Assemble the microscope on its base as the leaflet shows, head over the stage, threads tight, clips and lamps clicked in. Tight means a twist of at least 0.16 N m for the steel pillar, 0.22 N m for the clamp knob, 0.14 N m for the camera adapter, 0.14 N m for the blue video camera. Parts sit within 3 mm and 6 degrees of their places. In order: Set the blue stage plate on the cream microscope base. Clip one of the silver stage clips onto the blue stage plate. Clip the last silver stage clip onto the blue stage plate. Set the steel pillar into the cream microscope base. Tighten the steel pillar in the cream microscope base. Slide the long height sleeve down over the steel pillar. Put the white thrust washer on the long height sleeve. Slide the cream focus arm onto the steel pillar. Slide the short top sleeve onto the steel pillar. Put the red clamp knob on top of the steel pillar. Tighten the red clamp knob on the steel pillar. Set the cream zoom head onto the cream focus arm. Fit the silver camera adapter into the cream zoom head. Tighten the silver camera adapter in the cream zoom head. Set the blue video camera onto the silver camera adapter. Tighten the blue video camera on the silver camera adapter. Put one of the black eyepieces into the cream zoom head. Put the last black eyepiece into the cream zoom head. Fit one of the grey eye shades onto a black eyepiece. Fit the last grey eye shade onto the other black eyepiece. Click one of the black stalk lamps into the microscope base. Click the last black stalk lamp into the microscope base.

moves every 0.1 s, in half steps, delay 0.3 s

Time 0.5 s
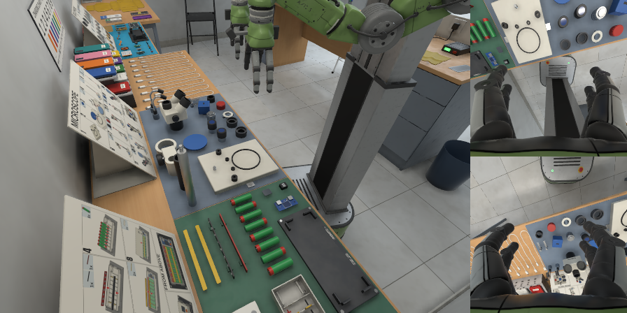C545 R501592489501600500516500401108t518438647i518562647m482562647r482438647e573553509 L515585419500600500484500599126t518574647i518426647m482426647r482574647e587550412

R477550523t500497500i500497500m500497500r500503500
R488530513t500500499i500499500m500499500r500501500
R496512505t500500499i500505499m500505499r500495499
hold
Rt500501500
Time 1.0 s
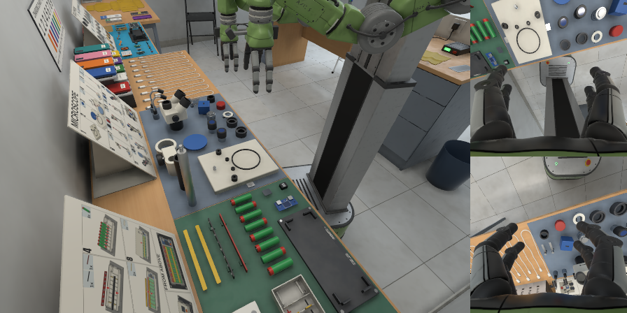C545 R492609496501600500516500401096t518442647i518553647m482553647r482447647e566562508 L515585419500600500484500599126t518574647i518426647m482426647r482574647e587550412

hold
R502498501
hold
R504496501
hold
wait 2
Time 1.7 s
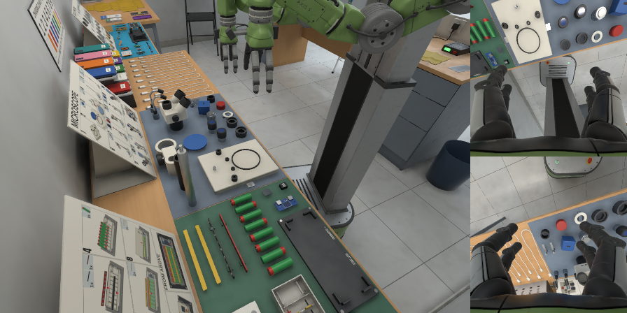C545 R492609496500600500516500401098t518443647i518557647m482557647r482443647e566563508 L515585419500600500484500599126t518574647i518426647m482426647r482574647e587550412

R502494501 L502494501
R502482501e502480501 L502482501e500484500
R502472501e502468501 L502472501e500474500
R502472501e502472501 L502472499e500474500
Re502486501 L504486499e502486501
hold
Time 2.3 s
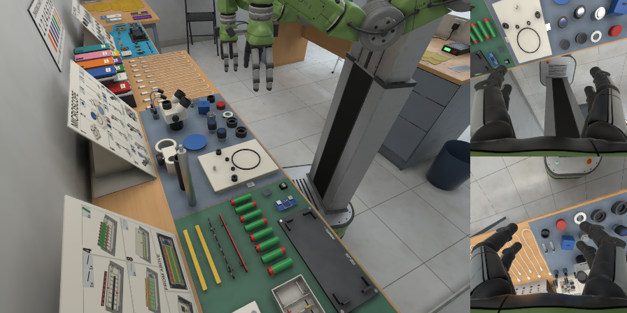C545 R492607496500600500516500401098t518443647i518557647m482557647r482443647e566562508 L515582419500600500484500599126t518574647i518426647m482426647r482574647e587548412

hold
hold
hold
B501502502
B503511509
B506523518
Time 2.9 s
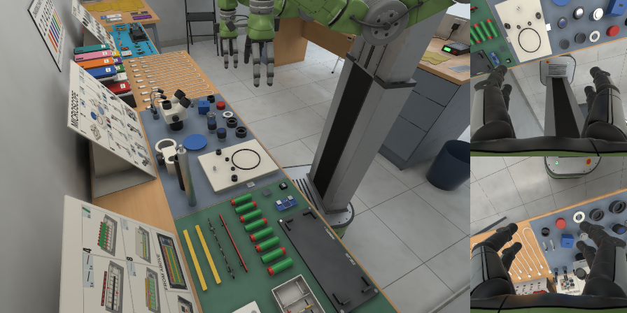C545 R492604496500600500516500401098t518443647i518557647m482557647r482443647e566558508 L515580419500600500484500599126t518574647i518426647m482426647r482574647e587545412

B510536528
B512546536
B514554542
R501498492 B514558546
B515558546
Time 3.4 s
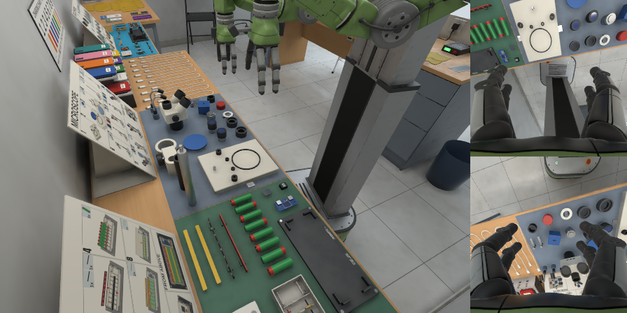C545 R489604479500600499522499403098t518443647i518557647m482557647r482443647e563558497 L517579404500600499478501598126t518574647i518426647m482426647r482574647e589545402

B514555543
B512548538
B509539531
B507527522
B504514512
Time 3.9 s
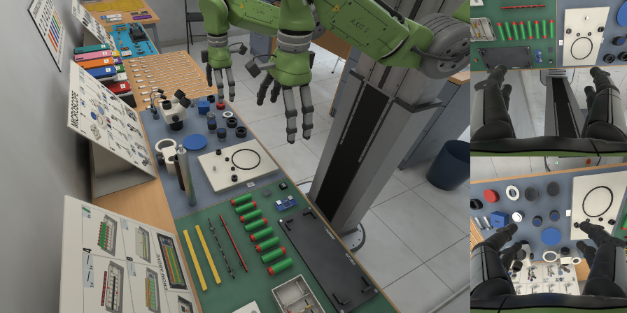C545 R487604428500600501538500407098t518443647i518557647m482557647r482443647e557558460 L527580357500600500462500593126t518574647i518426647m482426647r482574647e597545370

hold
hold
hold
hold
hold
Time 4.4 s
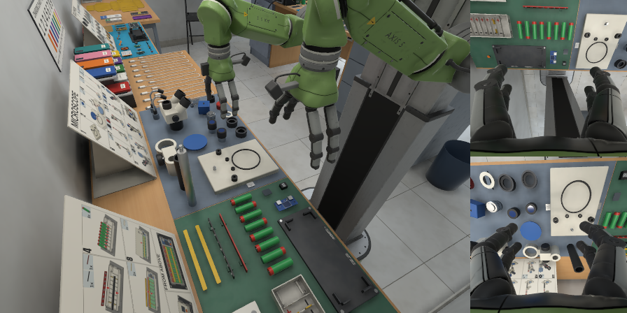C545 R488604412500600500543500410098t518443647i518557647m482557647r482443647e557558444 L532580344500600500457500590126t518574647i518426647m482426647r482574647e603545357

hold
hold
hold
hold
R499502506
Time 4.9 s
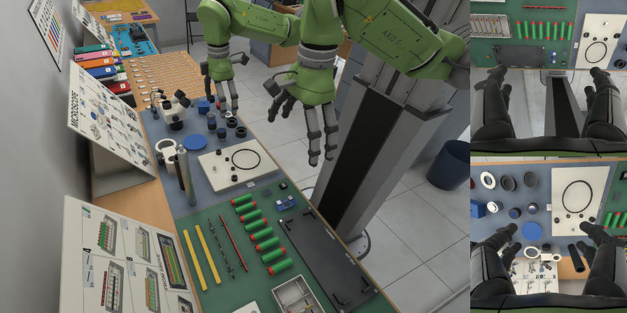C545 R488604412500600500543500410098t518443647i518557647m482557647r482443647e556558444 L532580344500600500457500590126t518574647i518426647m482426647r482574647e603545358

R488514512500496500500
R473528517500492500500
R460548516500486500500
R448564513499482502500
R443574510499480502500
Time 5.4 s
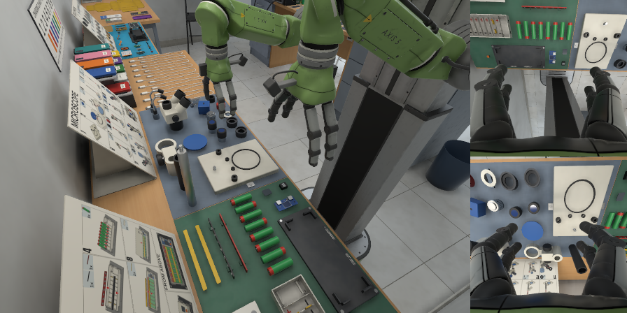C545 R486606414500600500545500411098t518443647i518557647m482557647r482443647e556558444 L532580345500600500457500590126t518574647i518426647m482426647r482574647e603545358

R442578507499480502500
R441578513501484503500
R441574520500488504500
R452572522498490503500
R467566520498492503500
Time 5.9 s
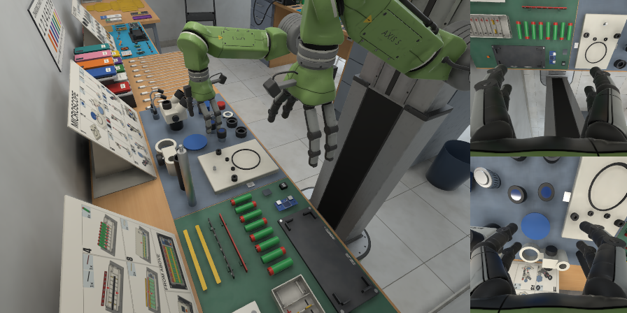C545 R472625417502600500559499419098t518443647i518557647m482557647r482443647e545563441 L532580345500600500457500590126t518574647i518426647m482426647r482574647e603545358

R484552514
R497536505501498503500
R502518501
R504508500
hold
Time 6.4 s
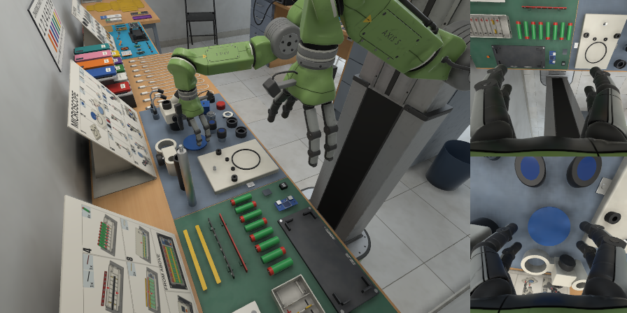C545 R462642421501600499564499423098t518443647i518557647m482557647r482443647e535565440 L532580345500600500457500590126t518574647i518426647m482426647r482574647e603545358

hold
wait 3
R501500498
hold
hold
hold
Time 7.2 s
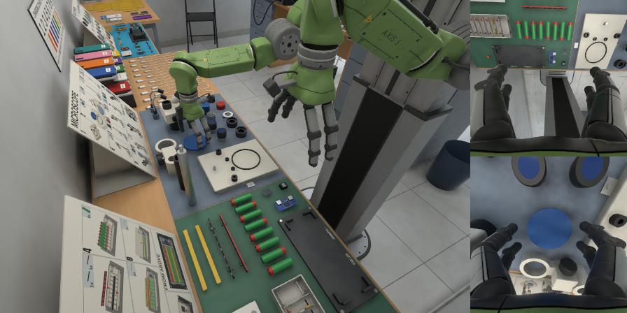C545 R462644421500600500564500424098t518443647i518557647m482557647r482443647e536566440 L532580345500600500457500590126t518574647i518426647m482426647r482574647e603545358

R502510497
R500524496
R500530496500498500500
R501526498
R503514499
R502504501
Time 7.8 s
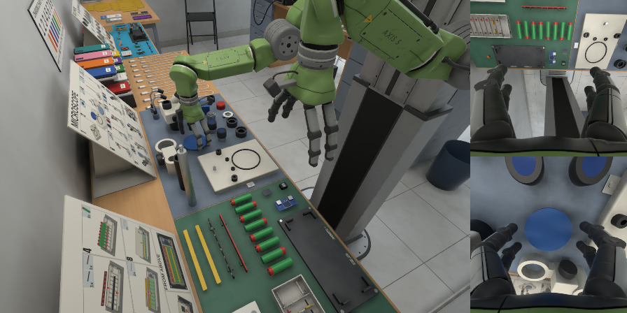C545 R462646420500600500565500424098t518443647i518557647m482557647r482443647e535566440 L532580345500600500457500590126t518574647i518426647m482426647r482574647e603545358

hold
Rt500503500i500497500m500497500r500503500
Rt500506500i500495500m500495500r500505500
Rt500505500i500495500m500495500r500505500
Ri500495500m500495500r500505500
Ri500495500m500495500r500505500
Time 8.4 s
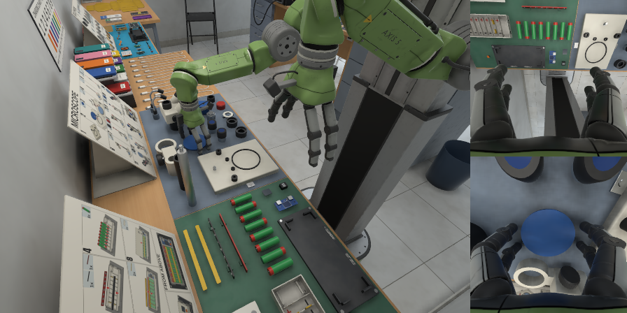C545 R462650420500600500565500424097t518444647i518557647m482557647r482443647e534567440 L532580345500600500457500590126t518574647i518426647m482426647r482574647e603545358

Rt500501500i500495500m500495500r500505500
Rt500502500i500495500m500495500r500505500
Rt500503500i500495500m500495500r500505500
Rt500504500i500499500m500495500r500501500
Rt500504500m500499500
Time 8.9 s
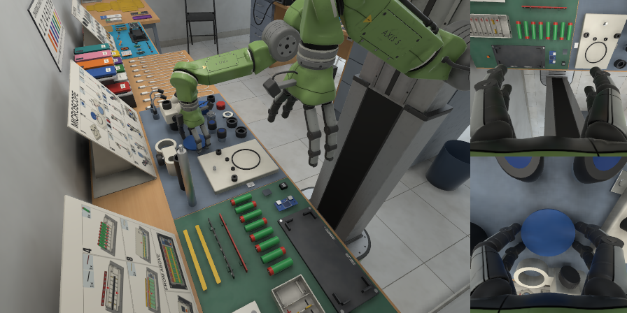C545 R462650420500600500565500424084t518449647i518549646m482549646r482451646e534567440 L532580345500600500457500590126t518574647i518426647m482426647r482574647e603545358

Rt500502500i500495500m500495500r500505500
Rt500505500i500488500m500490500r500512500
Rt500509500i500483499m500484499r500517499
Rr500516499
Rt500509500i500485499
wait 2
R502482501
R504464500
R517448492500496500500
R535442481500492500500
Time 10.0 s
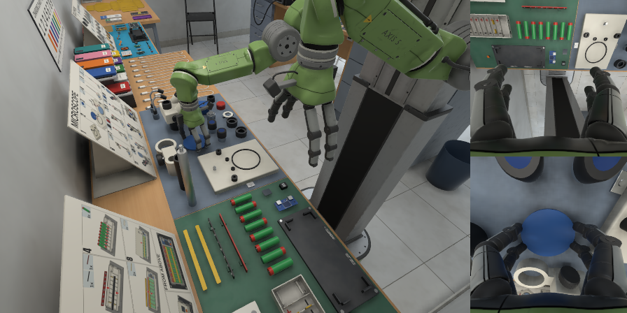C545 R462650420500600500565500424078t519452647i518546647m482545647r482453646e534567440 L532580345500600500457500590126t518574647i518426647m482426647r482574647e603545358

R558446470500490500500
R578456461501488498500
R588468455501488498500
R592478453499488497500
R593488451498488499500
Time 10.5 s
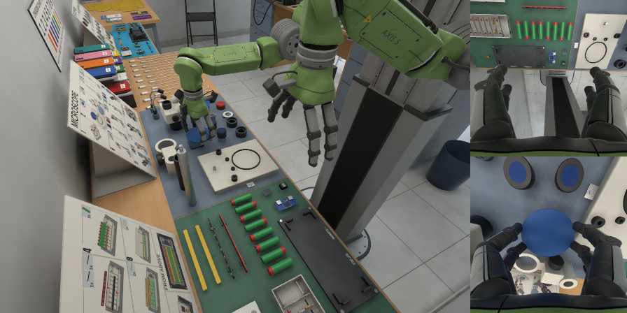C545 R468638417499600500569500427078t519452647i518545647m482545646r482453646e542566441 L532580345500600500457500590126t518574647i518426647m482426647r482574647e603545358

R593496451498488499500
R592504453499488497500
R591514455499486497500
R577526462498488499500
R558534470498490499500
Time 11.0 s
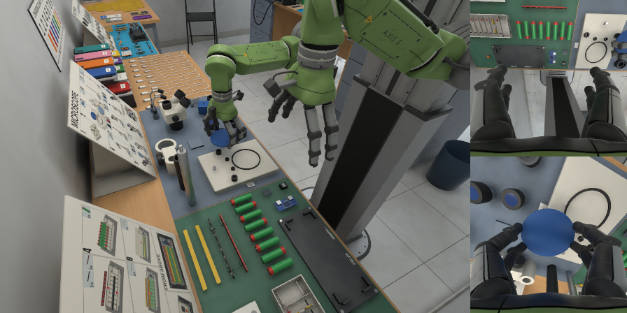C545 R492633404499600500576501435078t519452647i518545647m482545646r482453646e558567444 L532580345500600500457500590126t518574647i518426647m482426647r482574647e603545358

R534534483
R513530494498496499500
R504518500
R502508501
R502502501500500500500
